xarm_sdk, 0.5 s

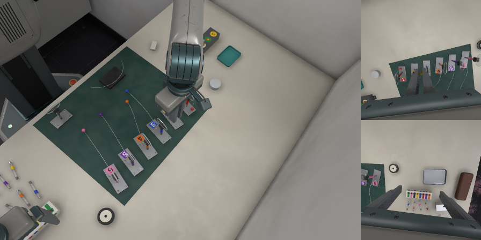R 669 -273 149, 0 0 -100, 0 -100 0, 128. L 674 209 142, 0 0 -100, 1 -100 0, 11. Camera 880 -82 869, -23 36 -90, 72 69 9
right.set_servo_cartesian([669.2, -273.0, 149.3, -180.0, 0.1, 0.0])
right.set_gripper_position(850)
left.set_servo_cartesian([673.6, 209.2, 142.1, 179.9, -0.2, 0.3])
left.set_gripper_position(75)

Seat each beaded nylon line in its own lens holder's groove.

right.set_servo_cartesian([669.1, -272.5, 149.6, -180.0, 0.0, 0.0])
left.set_servo_cartesian([611.0, 245.0, 187.0, 179.8, 0.1, 0.3])
left.set_gripper_position(69)
